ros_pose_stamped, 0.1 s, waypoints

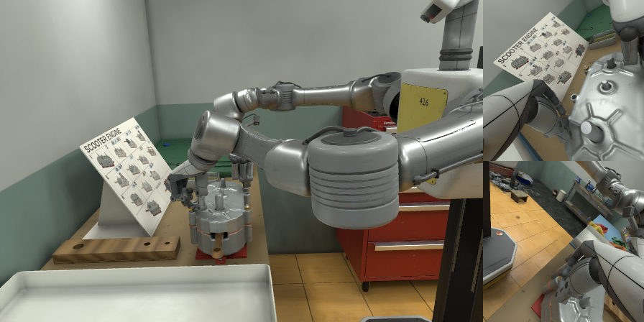R 556 -72 895, 0 -2 -100, -25 97 -2, 0, tips 18 39 122, 19 62 123, 7 47 73, -11 44 65. L 683 74 893, 0 1 -100, -77 64 1, 0, tips 18 -40 121, 19 -64 123, 7 -47 77, -10 -44 69. Base. Camera 546 822 1243, 2 -96 -30, -100 -1 -4
right_pose: {position: {x: 0.5564, y: -0.0721, z: 0.8952}, orientation: {x: 0.124, y: -0.992, z: 0.009, w: 0.002}}
right_gripper: {position: 0.0000}
right_thumb: {thumb_x: 0.0178, thumb_y: 0.0390, thumb_z: 0.1221}
right_index: {index_x: 0.0189, index_y: 0.0622, index_z: 0.1230}
right_middle: {middle_x: 0.0067, middle_y: 0.0468, middle_z: 0.0733}
right_ring: {ring_x: -0.0108, ring_y: 0.0439, ring_z: 0.0654}
left_pose: {position: {x: 0.6826, y: 0.0742, z: 0.8926}, orientation: {x: -0.426, y: 0.905, z: 0.006, w: 0.002}}
left_gripper: {position: 0.0000}
left_thumb: {thumb_x: 0.0180, thumb_y: -0.0401, thumb_z: 0.1213}
left_index: {index_x: 0.0188, index_y: -0.0643, index_z: 0.1230}
left_middle: {middle_x: 0.0071, middle_y: -0.0474, middle_z: 0.0768}
left_ring: {ring_x: -0.0104, ring_y: -0.0435, ring_z: 0.0690}
base: {forward: 0.0000, left: 0.0000, turn_left: 0.000}

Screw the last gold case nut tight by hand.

right_pose: {position: {x: 0.5549, y: -0.0728, z: 0.8936}, orientation: {x: -0.175, y: -0.985, z: 0.004, w: 0.003}}
right_gripper: {position: 0.0008}
right_thumb: {thumb_x: 0.0177, thumb_y: 0.0437, thumb_z: 0.1202}
right_index: {index_x: 0.0189, index_y: 0.0588, index_z: 0.1220}
right_middle: {middle_x: 0.0067, middle_y: 0.0478, middle_z: 0.0722}
right_ring: {ring_x: -0.0108, ring_y: 0.0449, ring_z: 0.0643}
left_pose: {position: {x: 0.6842, y: 0.0760, z: 0.8930}, orientation: {x: -0.136, y: 0.991, z: 0.001, w: 0.002}}
left_thumb: {thumb_x: 0.0187, thumb_y: -0.0472, thumb_z: 0.1188}
left_index: {index_x: 0.0204, index_y: -0.0562, index_z: 0.1195}
left_middle: {middle_x: 0.0071, middle_y: -0.0474, middle_z: 0.0738}
left_ring: {ring_x: -0.0104, ring_y: -0.0435, ring_z: 0.0661}
base: {forward: 0.0002, left: 0.0000, turn_left: 0.000}
